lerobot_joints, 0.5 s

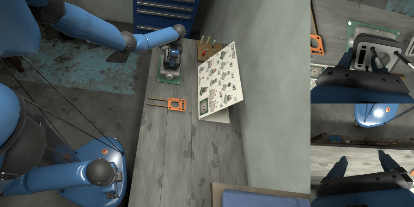R joints 3 -40 143 0 -98 -3, 215 -224 192, 11 0 -99, 0 100 0, 94. L joints 25 38 47 0 -86 -39, 594 454 137, 0 0 -100, 24 97 0, 55. Torso joints 835. Base. Camera 292 -368 1046, 14 50 -86, 99 -15 8
{"right_j1.pos": 3.1, "right_j2.pos": -39.6, "right_j3.pos": 143.1, "right_j4.pos": 0.3, "right_j5.pos": -97.5, "right_j6.pos": -3.0, "right_grip.pos": 100, "left_j1.pos": 25.0, "left_j2.pos": 38.4, "left_j3.pos": 47.3, "left_j4.pos": 0.1, "left_j5.pos": -85.6, "left_j6.pos": -39.0, "left_grip.pos": 58, "t1.pos": 835.5, "forward.pos": 0.0, "left.pos": 0.0, "turn_left.pos": 0.0}

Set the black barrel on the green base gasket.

{"right_j1.pos": 2.3, "right_j2.pos": -39.3, "right_j3.pos": 143.2, "right_j4.pos": 0.2, "right_j5.pos": -98.1, "right_j6.pos": -2.2, "right_grip.pos": 100, "left_j1.pos": 25.1, "left_j2.pos": 38.0, "left_j3.pos": 47.4, "left_j4.pos": 0.1, "left_j5.pos": -85.1, "left_j6.pos": -39.1, "left_grip.pos": 70, "t1.pos": 834.5, "forward.pos": 0.0, "left.pos": -0.1, "turn_left.pos": 0.0}
